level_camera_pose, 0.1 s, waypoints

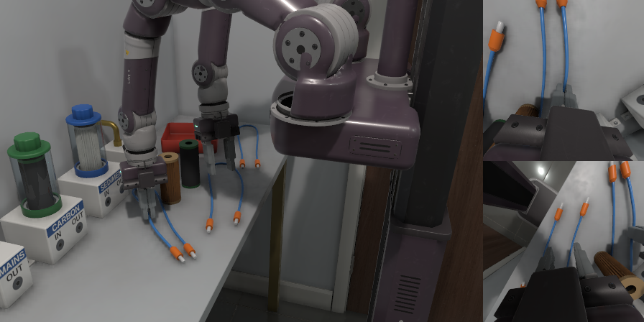R -46 479 944, 10 98 -18, -89 1 -45, 40. L -210 554 863, 4 100 -9, -94 0 -35, 5. Base. Camera 1382, 0 44 90, 100 0 0
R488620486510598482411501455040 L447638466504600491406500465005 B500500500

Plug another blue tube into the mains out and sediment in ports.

L445638464502600490402500481000
